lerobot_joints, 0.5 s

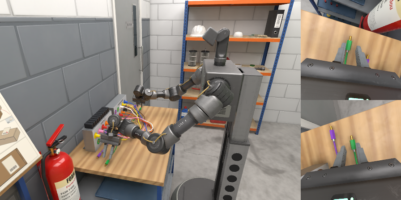R joints 42 18 -38 74 28 -108 86, 635 -355 48, 11 -47 -88, -99 1 -12, 27. L joints 43 18 -42 73 33 -109 83, 637 342 47, 11 47 -88, 99 1 12, 27. Torso joints 775. Base. Camera 209 1125 771, 20 -90 -40, -98 -21 0
{"right_j1.pos": 41.6, "right_j2.pos": 18.5, "right_j3.pos": -38.5, "right_j4.pos": 74.3, "right_j5.pos": 27.7, "right_j6.pos": -108.4, "right_j7.pos": 86.0, "right_grip.pos": 24, "left_j1.pos": 42.8, "left_j2.pos": 17.5, "left_j3.pos": -41.7, "left_j4.pos": 72.8, "left_j5.pos": 33.0, "left_j6.pos": -108.9, "left_j7.pos": 83.3, "left_grip.pos": 25, "t1.pos": 775.5, "forward.pos": 0.0, "left.pos": 0.0, "turn_left.pos": 0.0}

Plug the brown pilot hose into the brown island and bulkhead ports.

{"right_j1.pos": 42.6, "right_j2.pos": 14.9, "right_j3.pos": -35.8, "right_j4.pos": 63.8, "right_j5.pos": 25.2, "right_j6.pos": -106.5, "right_j7.pos": 82.8, "right_grip.pos": 24, "left_j1.pos": 43.7, "left_j2.pos": 13.4, "left_j3.pos": -38.3, "left_j4.pos": 61.8, "left_j5.pos": 30.2, "left_j6.pos": -106.4, "left_j7.pos": 79.9, "left_grip.pos": 25, "t1.pos": 775.5, "forward.pos": -0.2, "left.pos": 0.0, "turn_left.pos": 0.0}
